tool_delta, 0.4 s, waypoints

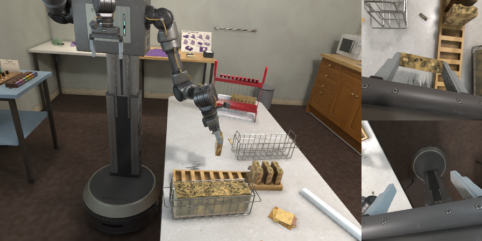R -308 256 1121, 0 100 0, -100 0 5, 110. L 225 580 1024, 46 89 -3, -8 1 -100, 78. Base. Camera 750, 3 44 90, 100 -7 0

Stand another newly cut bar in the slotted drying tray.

R500502500500500500500 L579598566505501488488 B500500500
